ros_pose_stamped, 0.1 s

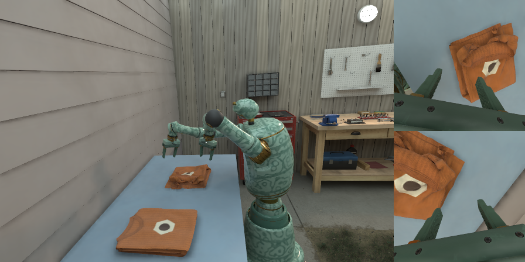R 675 12 202, 27 -1 -96, 73 66 20, 71. L 413 40 204, 18 1 -98, 85 -50 16, 68. Base. Camera 255 1315 723, 15 -95 -25, -99 -14 -7
right_pose: {position: {x: 0.6746, y: 0.0119, z: 0.2024}, orientation: {x: 0.410, y: 0.902, z: 0.054, w: 0.126}}
right_gripper: {position: 0.0709}
left_pose: {position: {x: 0.4132, y: 0.0405, z: 0.2042}, orientation: {x: 0.861, y: 0.500, z: 0.081, w: 0.043}}
left_gripper: {position: 0.0682}
base: {forward: 0.0000, left: 0.0000, turn_left: 0.000}

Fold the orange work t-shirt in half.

right_pose: {position: {x: 0.6765, y: 0.0090, z: 0.2037}, orientation: {x: 0.419, y: 0.897, z: 0.057, w: 0.127}}
left_pose: {position: {x: 0.4196, y: 0.0392, z: 0.2043}, orientation: {x: 0.872, y: 0.480, z: 0.080, w: 0.039}}
left_gripper: {position: 0.0652}
base: {forward: 0.0000, left: -0.0001, turn_left: 0.000}
